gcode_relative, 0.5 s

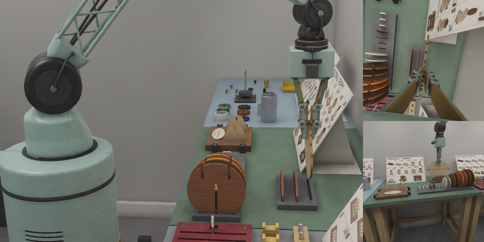R 263 -662 181, 0 -1 -100, -2 -100 1, 5. Base. Camera -1321 -517 700, 95 13 -29, 13 -99 -3

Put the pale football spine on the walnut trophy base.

G91 G1 X90.3 Y45.4 Z44.0 A0.0 B0.0 C0.0 S0.0
